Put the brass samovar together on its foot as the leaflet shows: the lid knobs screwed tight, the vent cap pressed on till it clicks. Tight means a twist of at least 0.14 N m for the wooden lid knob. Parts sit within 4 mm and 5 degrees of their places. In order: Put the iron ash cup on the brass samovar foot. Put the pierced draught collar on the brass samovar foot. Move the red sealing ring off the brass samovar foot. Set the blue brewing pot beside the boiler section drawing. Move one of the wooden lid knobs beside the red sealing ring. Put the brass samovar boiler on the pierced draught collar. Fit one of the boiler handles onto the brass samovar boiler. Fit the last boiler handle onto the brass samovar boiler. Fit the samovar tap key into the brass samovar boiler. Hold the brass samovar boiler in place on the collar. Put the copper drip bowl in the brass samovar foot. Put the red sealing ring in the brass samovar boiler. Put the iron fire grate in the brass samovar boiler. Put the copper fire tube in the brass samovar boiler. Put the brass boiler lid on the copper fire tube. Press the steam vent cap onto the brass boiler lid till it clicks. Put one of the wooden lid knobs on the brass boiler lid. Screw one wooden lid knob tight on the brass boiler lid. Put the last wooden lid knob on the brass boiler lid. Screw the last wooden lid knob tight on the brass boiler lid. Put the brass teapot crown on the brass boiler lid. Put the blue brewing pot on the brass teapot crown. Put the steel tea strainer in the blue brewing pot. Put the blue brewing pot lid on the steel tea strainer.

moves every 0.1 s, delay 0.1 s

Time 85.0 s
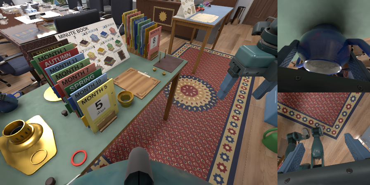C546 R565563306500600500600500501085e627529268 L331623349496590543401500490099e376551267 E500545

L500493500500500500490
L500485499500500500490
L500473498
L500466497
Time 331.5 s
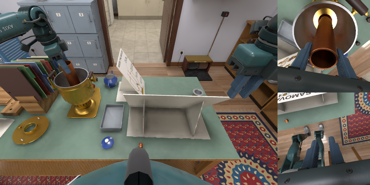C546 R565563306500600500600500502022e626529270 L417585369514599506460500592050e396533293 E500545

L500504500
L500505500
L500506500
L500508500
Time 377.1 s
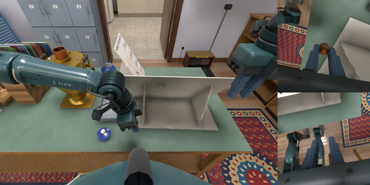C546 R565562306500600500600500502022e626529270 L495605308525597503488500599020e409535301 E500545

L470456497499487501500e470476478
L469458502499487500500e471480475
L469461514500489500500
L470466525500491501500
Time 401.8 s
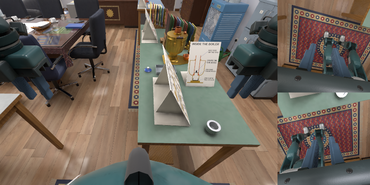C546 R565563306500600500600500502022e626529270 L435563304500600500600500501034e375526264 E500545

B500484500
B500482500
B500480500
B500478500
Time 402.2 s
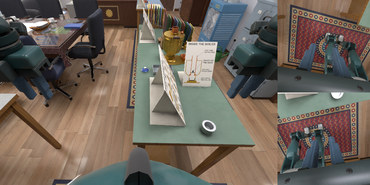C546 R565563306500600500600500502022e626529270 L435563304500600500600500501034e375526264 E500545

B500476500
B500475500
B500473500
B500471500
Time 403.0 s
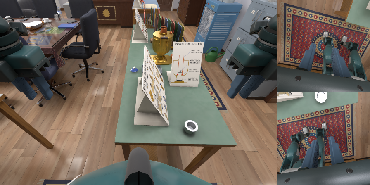C546 R565563306500600500600500502022e626529270 L435563304500600500600500501034e375526264 E500545

B500464500
B500462500
B500461500
B500461500
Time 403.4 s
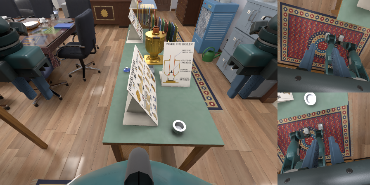C546 R565563306500600500600500502022e628529270 L435563304500600500600500501034e377526264 E500545

B500461500
B500460500
B500459500
B500459500
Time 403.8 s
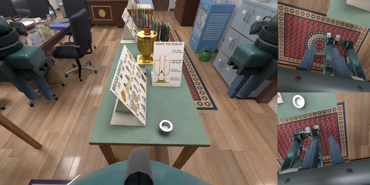C546 R565563306500600500600500502022e626529270 L435563304500600500600500501034e375526264 E500545

B500459500
B500459500
B500459500
B500459500
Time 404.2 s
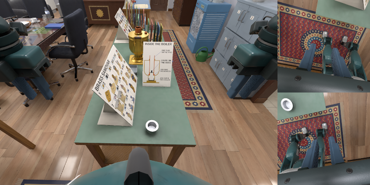C546 R565563306500600500600500502022e626529270 L435563304500600500600500501034e375526264 E500545

B500460500
B500461501
B500461501
B500461500
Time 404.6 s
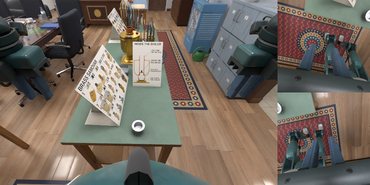C546 R565563306500600500600500502022e626529270 L435563304500600500600500501034e375526264 E500545

B500463499
B500464500
B500465500
B500466500
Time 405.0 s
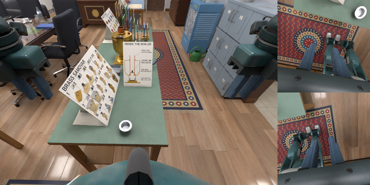C546 R565563306500600500600500502022e628529270 L435563304500600500600500501034e377526264 E500545

B500468500
B500469500
B500471500
B500472500
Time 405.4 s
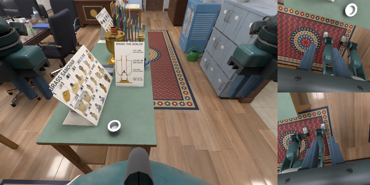C546 R565563306500600500600500502022e628529270 L435563304500600500600500501034e376526264 E500545

B500474500
B500476500
B500478500
B500480500
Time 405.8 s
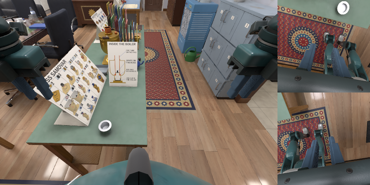C546 R565563306500600500600500502022e627529270 L435563304500600500600500501034e376526264 E500545

B500483500
B500485500
B500487500
B500489500
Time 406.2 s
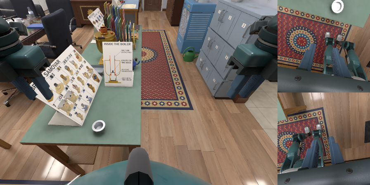C546 R565563306500600500600500502022e626529270 L435563304500600500600500501034e375526264 E500545

B500491500
B500493500
B500496500
hold
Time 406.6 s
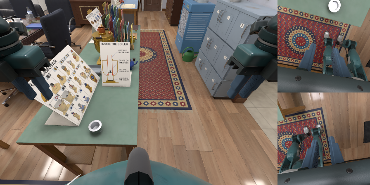C546 R565563306500600500600500502022e626529270 L435563304500600500600500501034e375526264 E500545

B500499502
B500497505
B500494508
B500492511
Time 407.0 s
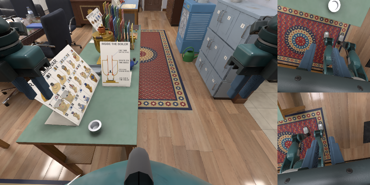C546 R565563306500600500600500502022e626529270 L435563304500600500600500501034e375526264 E500545

B500490515
B500487519
B500485523
B500483526
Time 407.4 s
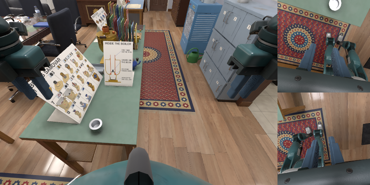C546 R565563306500600500600500502022e626529270 L435563304500600500600500501034e375526264 E500545

B500481528
B501478531
B501476535
B501475538
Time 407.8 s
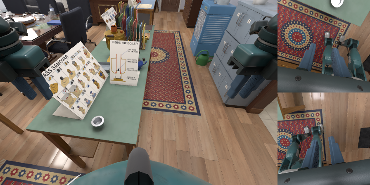C546 R565563306500600500600500502022e626529270 L435563304500600500600500501034e375526264 E500545

B500473540
B500471543
B501470546
B501468548
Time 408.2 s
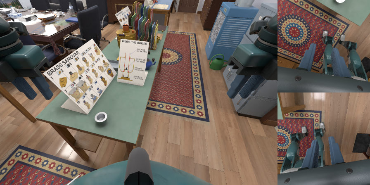C546 R565563306500600500600500502022e627529272 L435563304500600500600500501034e376526262 E500545

B501466550
B501465552
B502464553
B502463555
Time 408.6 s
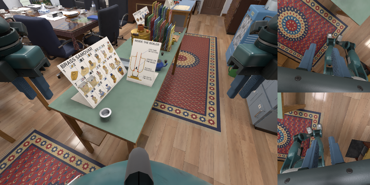C546 R565563306500600500600500502022e626529270 L435563304500600500600500501034e375526264 E500545

B501462557
B501462558
B502461559
B502460560
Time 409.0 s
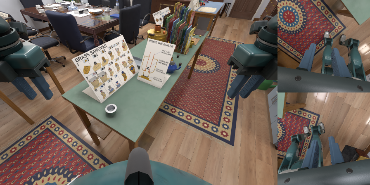C546 R565563306500600500600500502022e626529270 L435563304500600500600500501034e375526264 E500545

B502459561
B502459561
B502459561
B501459561
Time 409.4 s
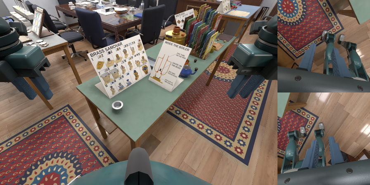C546 R565563306500600500600500502022e626529270 L435563304500600500600500501034e375526264 E500545

B501459561
B502460560
B502460560
B502460560
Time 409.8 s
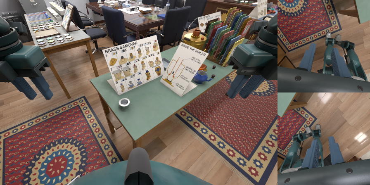C545 R565563306500600500600500502022e626529270 L435563304500600500600500501034e374526264 E500545

B501461558
B501462557
B501463555
B502464553
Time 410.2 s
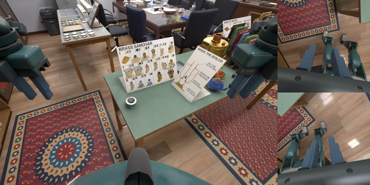C546 R565563306500600500600500502022e626529270 L435563304500600500600500501034e375526264 E500545

B502465552
B501467550
B500468548
B501470545
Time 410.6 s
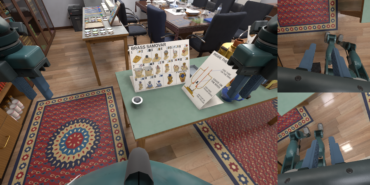C546 R564563306500600500600500502022e626529270 L435563304500600500600500501034e374526264 E500545

B501471543
B501473540
B500475538
B500477535
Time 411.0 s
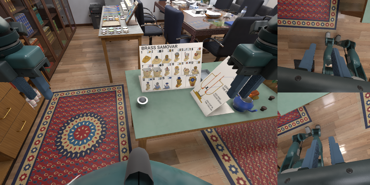C546 R565563306500600500600500502022e627529272 L435563304500600500600500501034e375526262 E500545

B500479532
B500481528
B500483525
B500485522
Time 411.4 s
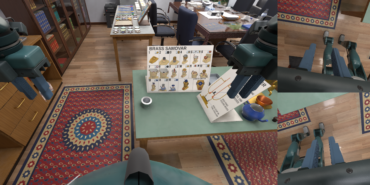C546 R565563306500600500600500502022e626529270 L435563304500600500600500501034e375526264 E500545

B500488518
B500490515
B500492511
B500495508
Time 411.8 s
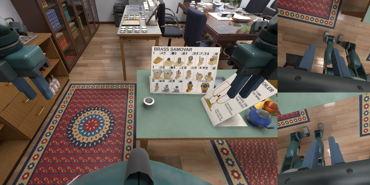C546 R565563306500600500600500502022e626529270 L435563304500600500600500501034e375526264 E500545

B500497505
hold
B501497499
B501495498
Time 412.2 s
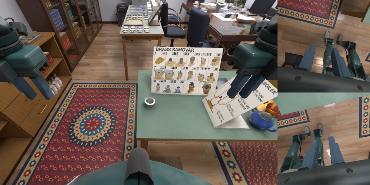C546 R565563306500600500600500502022e627529270 L435563304500600500600500501034e375526264 E500545

B502491497
B502488497
B502484496
B503482496
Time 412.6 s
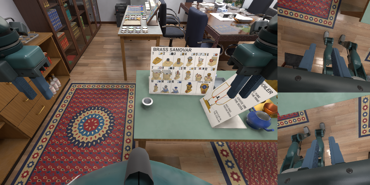C546 R565563306500600500600500502022e627529270 L435563304500600500600500501034e376526264 E500545

B504479495
B504477494
B504474493
B504472493
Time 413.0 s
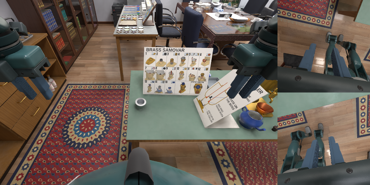C546 R565563306500600500600500502022e626529270 L435563304500600500600500501034e375526264 E500545

B505469492
B505468492
B506466491
B506464491
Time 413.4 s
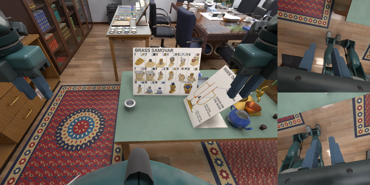C546 R565563306500600500600500502022e626529270 L435563304500600500600500501034e375526264 E500545

B506463491
B506462490
B506461490
B506460490
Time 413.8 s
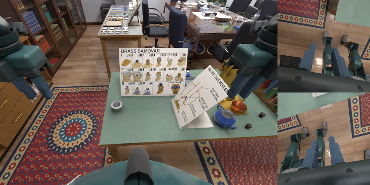C546 R565563306500600500600500502022e628529270 L435563304500600500600500501034e377526265 E500545

B507460490
B507460489
B507460489
B506460490
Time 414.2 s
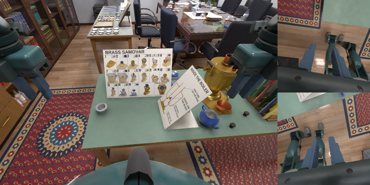C546 R565563306500600500600500502022e629529270 L435563304500600500600500501034e377526265 E500545

B506461490
B506462490
B506463491
B506464491
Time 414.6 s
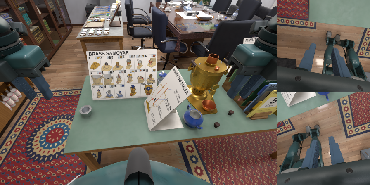C546 R565563306500600500600500502022e628529270 L435563304500600500600500501034e377526265 E500545

B506465491
B505468492
B505470492
B504472493
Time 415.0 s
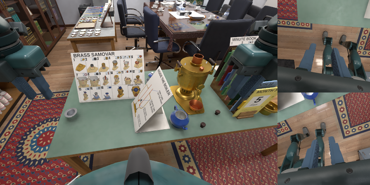C546 R564563306500600500600500502022e626529270 L435563304500600500600500501034e374526264 E500545

B504474493
B504476494
B504479495
B503482496
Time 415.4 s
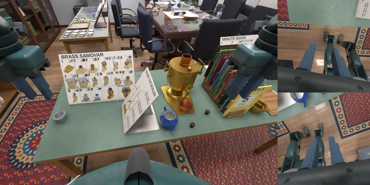C546 R564563306500600500600500502022e626529270 L435563304500600500600500501034e374526264 E500545

B502485496
B502488497
B502491498
B501495498
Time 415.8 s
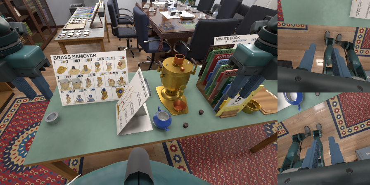C546 R564563306500600500600500502022e626529270 L435563304500600500600500501034e375526264 E500545

hold
hold
hold
hold
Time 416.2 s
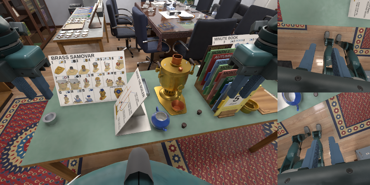C546 R565563306500600500600500502022e626529270 L435563304500600500600500501034e375526264 E500545

hold
hold
hold
R497505501500500500504
R493513501500501500505
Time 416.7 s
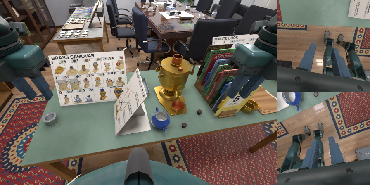C546 R565563306500600500600500502022e626529270 L435563304500600500600500501034e375526264 E500545

R486524502
R481534503500501500504
R477541504500502500500
R474545504501502500504
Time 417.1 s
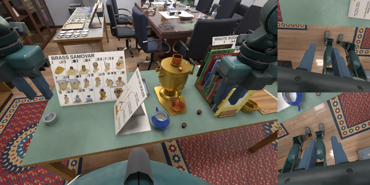C546 R558574307500600500600500500031e623533276 L435563304500600500600500501034e375526264 E500545

R473547504501502500500e486513522
R474547504500502500505e485514522
R474546504500502500500e483516523
R473546504501502500504
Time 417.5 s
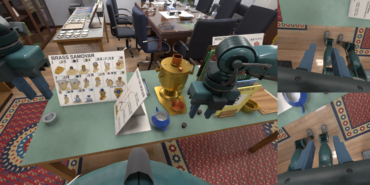C546 R548592308500600500600500498040e618538283 L435563304500600500600500501034e375526264 E500545

R474546505501502500500
R474546504500502500503
R476543504500502500500
R478538504501502501500
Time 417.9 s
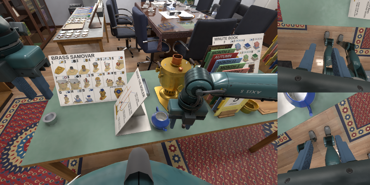C546 R537612310501600499600499495047e608547293 L435563304500600500600500501034e375526264 E500545

R484528503501502501500
R491517502
R496508501
R499502500500500500505
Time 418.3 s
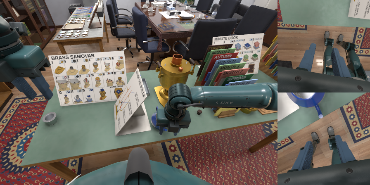C546 R529624311500600500600500492047e602554297 L435563304500600500600500501034e375526264 E500545

hold
R500499500500500500497
hold
hold
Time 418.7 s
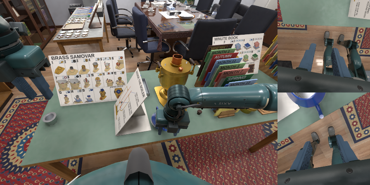C546 R529625311500600500600500492049e601554297 L435563304500600500600500501034e375526264 E500545

hold
B503498498
B513492493
B526484486
B538477479
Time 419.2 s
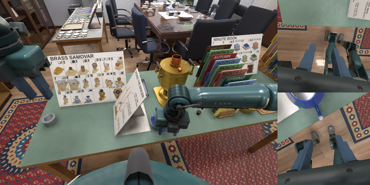C545 R529624311500600500600500492049e602554298 L435563304500600501600500501034e375526265 E500545

B546472475
B548470474
B544472476
R500500499 B536478481
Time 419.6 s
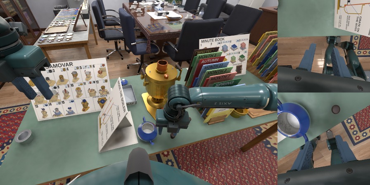C546 R529625311500600500600500492049e601554297 L435563304500600500600500501034e375526264 E500545

B524485487
B511493494
hold
hold
